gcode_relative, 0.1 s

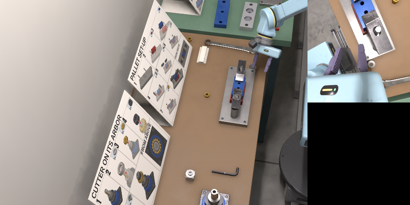R 409 55 102, 18 65 -73, 96 -26 0, 40. Base. Camera 419 1350 1617, 19 -56 -81, -97 -22 -7

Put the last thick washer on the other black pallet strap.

G91 G1 X1.9 Y-18.3 Z-10.9 A0.7 B-0.2 C0.5 S40.4
